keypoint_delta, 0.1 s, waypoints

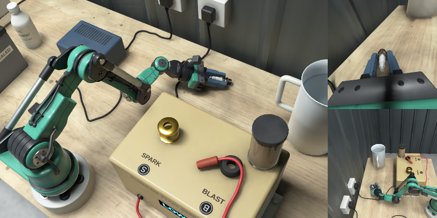R 67 758 609, 90 43 0, -1 1 -100, 21. Camera 1679, -10 82 57, 99 12 0

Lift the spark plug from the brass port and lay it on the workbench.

R500501500500501518500501484
